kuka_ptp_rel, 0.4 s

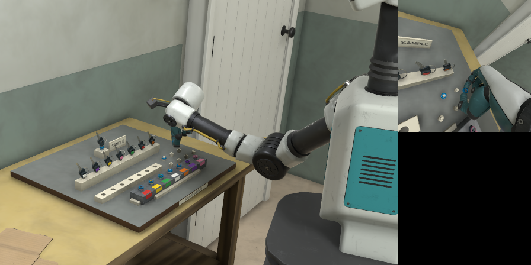R joints 36 27 68 -8 -82 54, 544 -540 62, 0 0 -100, 41 -91 0, 4, tips 17 33 106, 18 59 107, 6 44 66, -9 41 59, -21 40 54. Torso joints 342. Base. Camera 79 1024 773, 23 -90 -38, -96 -28 9

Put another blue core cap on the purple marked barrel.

PTP_REL {A1 -12.78, A2 -1.23, A3 22.10, A4 -0.39, A5 -11.32, A6 4.34}
GRIP(0.6)
